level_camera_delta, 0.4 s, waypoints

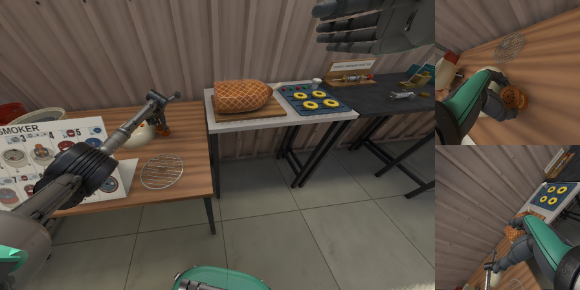R 167 27 302, -83 16 53, 55 18 81, 96, tips 15 -12 123, 21 106 124, 4 106 125, -13 107 122, -28 104 102. L -304 464 589, 0 100 0, 74 0 -67, 57, tips 15 -11 124, 24 -83 125, 7 -83 126, -10 -43 55, -22 -42 51. Base. Head 10 36. Camera 508, -2 72 70, 100 3 0

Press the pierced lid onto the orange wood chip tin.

R500500499 L499497500500500500485t500488499i499507500m500505499r500501501l500500500 B500500500
